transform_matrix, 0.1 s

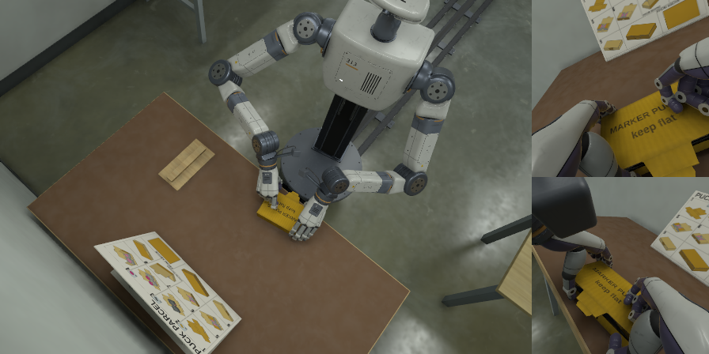R 522 -72 38, -5 34 -94, 95 29 5, 29, tips 16 17 107, 16 78 106, 6 43 74, -10 40 66, -21 39 60. L 559 29 21, 6 -18 -98, -100 -3 -6, 96, tips 16 2 124, 21 -109 121, 5 -110 124, -13 -108 120, -28 -105 102. Base. Camera 1004 29 1360, -37 -12 -92, -46 88 7
right matrix: -0.294 0.954 -0.054 0.522 0.894 0.295 0.337 -0.072 0.338 0.051 -0.940 0.038; gripper: 0.029; thumb: 0.016 0.017 0.107; index: 0.016 0.078 0.106; middle: 0.006 0.043 0.074; ring: -0.010 0.040 0.066; little: -0.021 0.039 0.060
left matrix: 0.021 -0.998 0.061 0.559 -0.984 -0.032 -0.177 0.029 0.179 -0.056 -0.982 0.021; gripper: 0.096; thumb: 0.016 0.002 0.124; index: 0.021 -0.109 0.121; middle: 0.005 -0.110 0.124; ring: -0.013 -0.108 0.120; little: -0.028 -0.105 0.102
base: 0.000 0.000 0.000

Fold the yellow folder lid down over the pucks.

right matrix: -0.290 0.954 -0.071 0.517 0.895 0.297 0.332 -0.072 0.338 0.033 -0.941 0.025; gripper: 0.028; index: 0.016 0.077 0.108; middle: 0.006 0.043 0.075; ring: -0.010 0.040 0.067; little: -0.022 0.039 0.060
left matrix: 0.016 -0.998 0.061 0.560 -0.985 -0.026 -0.173 0.030 0.174 -0.058 -0.983 0.023; gripper: 0.082; thumb: 0.012 -0.018 0.124; index: 0.021 -0.093 0.125; middle: 0.004 -0.092 0.125; ring: -0.012 -0.101 0.123; little: -0.028 -0.105 0.101
